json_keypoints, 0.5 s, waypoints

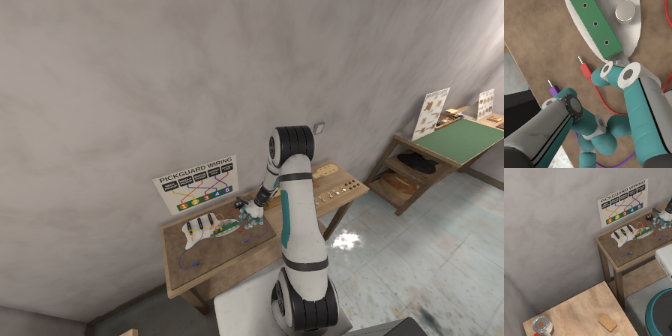R 477 7 920, -3 53 -85, 9 -85 -53, 38, tips 0 28 100, 19 -6 147, 16 21 108, -16 22 108, -19 -7 147. Base. Camera 20 154 1742, 69 -28 -67, -38 -93 0
{"arm": {"points": [480.0, -56.2, 1021.8, 474.1, 31.6, 935.1, 479.4, -17.8, 904.4], "thumb": [0.0, 28.2, 100.4], "index": [18.9, -6.2, 146.6], "middle": [15.7, 21.5, 107.9], "ring": [-16.0, 21.5, 107.8], "little": [-19.4, -6.7, 146.6]}, "base": [0.0, 0.0, 0.000]}

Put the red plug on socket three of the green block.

{"arm": {"points": [481.4, -58.7, 1007.1, 475.5, 29.5, 920.9, 479.4, -19.4, 890.1], "thumb": [0.0, 28.1, 100.5], "index": [19.5, -7.0, 147.0], "middle": [15.7, 21.5, 108.1], "ring": [-16.0, 21.6, 107.9], "little": [-19.5, -6.7, 146.5]}, "base": [-0.1, 0.1, 0.000]}
